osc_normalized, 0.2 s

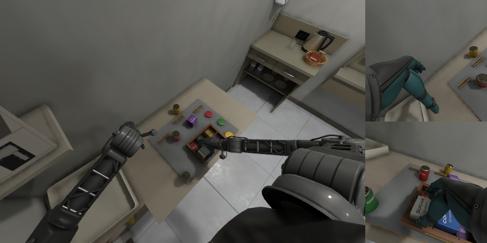R 281 -306 102, -1 34 -94, 100 -5 -2, 71, tips 15 3 125, 24 89 126, 6 89 126, -10 42 59. L 517 -50 357, 0 0 -100, -98 18 0, 96, tips 15 12 123, 21 -106 124, 4 -106 125, -13 -107 122. Base. Camera 207 -45 927, 34 -33 -88, -69 -72 0

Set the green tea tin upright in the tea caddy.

[-0.023, 0.177, 0.101, -0.080, -0.001, -0.028, -0.50, 0.000, 0.009, 0.000, 0.000, 0.000, 0.000, 0.000, 0.000, 0.000, 0.000, -0.006, 0.015, 0.000, 0.000, 0.000, 0.000, 0.000, 0.000, -1.00, 0.000, 0.000, 0.000, 0.000, 0.000, 0.000, 0.000, 0.000, 0.000, 0.000, 0.000, 0.000, 0.000, 0.000, 0.000]
